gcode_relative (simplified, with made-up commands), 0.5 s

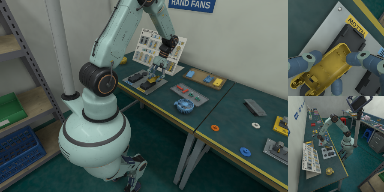R 365 41 68, -39 13 -91, -14 97 20, 43, tips 0 -31 147, 22 12 145, -27 17 146. Base. Camera -263 -483 572, 56 54 -63, 70 -72 0

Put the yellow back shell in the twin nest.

G91 G1 X-33.6 Y17.6 Z1.1 A0.1 B0.1 C18.0 S28.3
